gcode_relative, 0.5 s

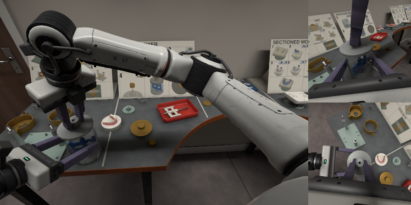R 530 7 163, 29 15 -95, 45 -89 0, 29. L 530 9 76, 50 -78 -38, -84 -54 0, 95. Base. Head -30 37. Camera 145 -44 463, 69 -40 -60, -50 -86 0

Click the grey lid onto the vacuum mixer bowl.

T1 G91 G1 X-0.3 Y0.2 Z-38.4 A0.0 B0.0 C0.0 S0.4
T2 G91 G1 X0.0 Y0.0 Z0.0 A0.0 B0.0 C0.0 S85.1
